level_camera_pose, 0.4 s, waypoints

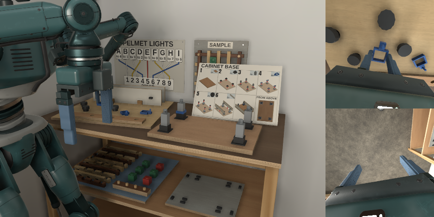R -142 189 515, 0 100 0, 36 0 93, 110. L -337 403 1484, 0 100 0, 91 0 -41, 39. Base. Camera 462, 0 29 96, 100 0 0
R464547379500600500536500593110 L416601621500600500591500459039 B500500500

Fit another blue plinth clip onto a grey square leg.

L434595607501600500591499458030
